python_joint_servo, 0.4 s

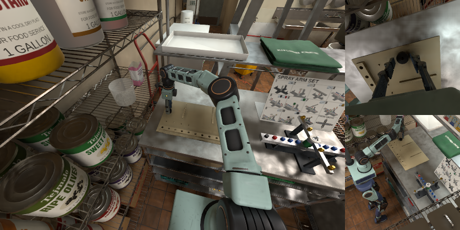R joints -6 75 61 57 -61 75 -35, 599 326 42, 0 0 -100, 100 0 0, 53. Torso joints 424. Base. Camera -4 154 678, 65 16 -75, 24 -97 0
arm.servo_j([-0.096, 1.310, 1.062, 0.997, -1.061, 1.312, -0.615])
arm.gripper.move(0.053)
torso.move(0.424)
base.move(0.000, 0.000, 0.000)

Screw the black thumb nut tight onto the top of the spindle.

arm.servo_j([-0.091, 1.320, 1.057, 1.003, -1.061, 1.294, -0.616])
